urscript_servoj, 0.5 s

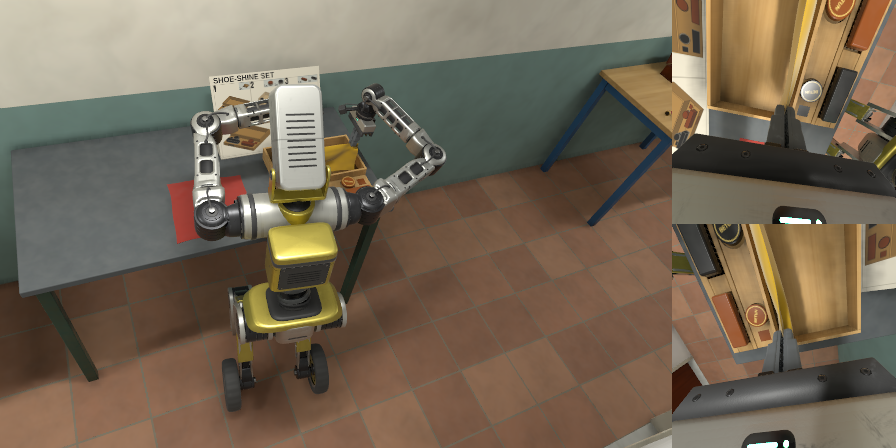R joints 97 64 -81 97 -78 101 -62, 436 -313 174, -2 14 -99, 99 14 0, 2. L joints 101 1 -85 82 100 -89 1, 404 -103 174, 2 -13 -99, -99 -15 0, 2. Torso joints 311. Base. Camera -783 280 1337, 57 -29 -77, -25 -95 17
servoj([1.6974, 1.1113, -1.4221, 1.6883, -1.3530, 1.7626, -1.0873]) # right
rq_move(250) # right
servoj([1.7676, 0.0104, -1.4870, 1.4266, 1.7528, -1.5475, 0.0182]) # left
rq_move(250) # left
set_torso([0.311])
set_base([0.000, 0.000, 0.0000])

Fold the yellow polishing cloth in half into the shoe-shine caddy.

servoj([1.5892, 0.9965, -1.4657, 1.5239, -1.4377, 1.6397, -1.1676]) # right
rq_move(254) # right
servoj([1.6603, 0.0025, -1.5576, 1.2894, 1.6718, -1.4736, -0.1293]) # left
rq_move(252) # left
set_torso([0.310])
